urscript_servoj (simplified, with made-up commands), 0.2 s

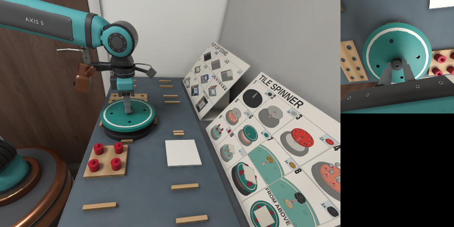R joints 26 4 95 0 80 167, 633 -286 96, 0 0 -100, -23 -97 1, 27. Base. Camera 526 -763 422, 41 69 -59, 88 -46 7
servoj([0.4615, 0.0735, 1.6663, -0.0054, 1.3996, 2.9167])
rq_move(193)
set_base([0.000, 0.000, 0.0000])

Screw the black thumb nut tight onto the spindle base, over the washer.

servoj([0.4629, 0.0735, 1.6671, -0.0051, 1.3990, 2.7146])
rq_move(170)
set_base([0.000, 0.000, 0.0001])
